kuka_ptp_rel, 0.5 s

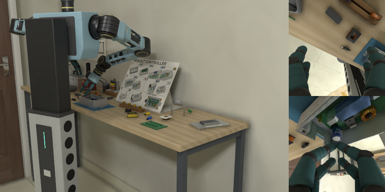R joints 68 13 -105 95 98 -49 -144, 276 117 78, -38 46 -80, -80 -60 4, 0, tips 18 -7 131, 19 7 130, -19 10 131, -19 -10 131. L joints 107 80 -122 128 -97 76 -32, 363 301 172, 0 0 -100, 16 -99 0, 112, tips 19 66 131, 19 -66 131, -19 -66 131, -19 66 131. Torso joints 814. Base. Camera -1197 -1167 461, 84 49 -21, 50 -86 -1

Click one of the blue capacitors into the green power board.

R: PTP_REL {A1 -1.24, A2 -0.72, A3 -0.29, A4 -1.72, A5 -0.32, A6 0.40, A7 -1.04}
